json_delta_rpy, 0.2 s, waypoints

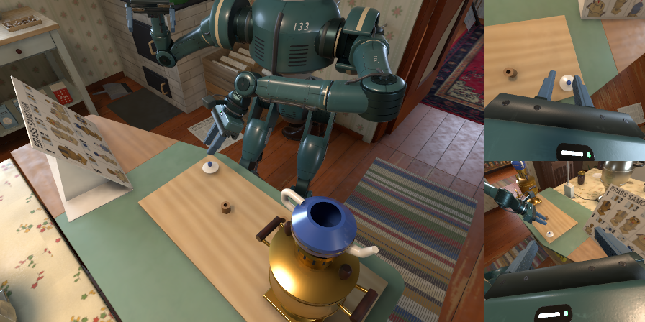R 286 -346 362, 72 52 -46, 63 -77 13, 110. L 456 -63 132, 43 -41 -81, -69 -73 0, 34. Base. Camera 930 323 672, -60 -36 -71, -47 88 -4

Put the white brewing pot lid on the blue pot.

{"right": {"position": {"x": 0.1, "y": 0.0, "z": 0.1}}, "left": {"position": {"x": -10.5, "y": -16.5, "z": -36.6}, "rotation": {"roll": 0.1, "pitch": -0.1, "yaw": -2.9}}}
